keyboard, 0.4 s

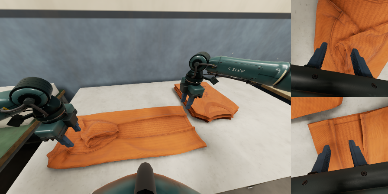R 203 327 369, 0 100 0, 15 0 -99, 40. L -275 347 201, 0 100 2, -10 -2 99, 52. Base. Head 0 38. Camera 1251, 0 61 79, 100 0 0

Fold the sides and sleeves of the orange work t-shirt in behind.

L> a52 r18 w34 k1 e2 z8
